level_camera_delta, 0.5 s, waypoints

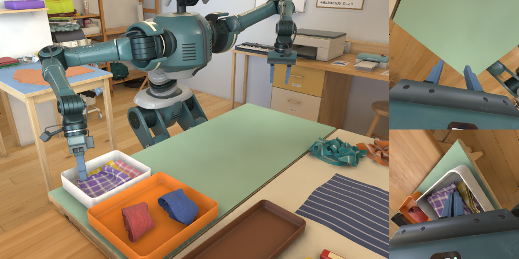R -329 527 808, 15 91 -39, -32 42 85, 3. L 346 396 1318, -1 100 0, -97 -1 24, 49. Base. Camera 565, 0 42 91, 100 1 0

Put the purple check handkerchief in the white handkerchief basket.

R496499495500488500498 L500500500 B500500500
